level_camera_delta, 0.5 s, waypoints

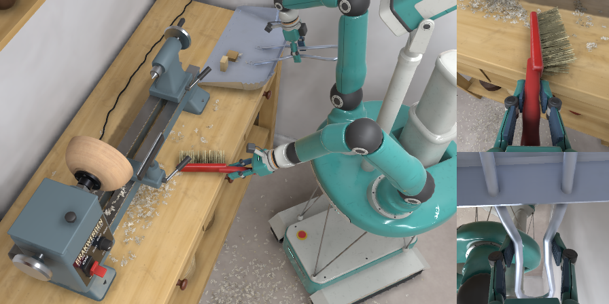R 253 1370 1396, 32 94 -12, 36 0 93, 53. L 7 1431 920, -84 54 5, 6 0 100, 21. Camera 1440, -1 82 57, 100 1 0

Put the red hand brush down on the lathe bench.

R509500497500499500490 L498494495500500500479
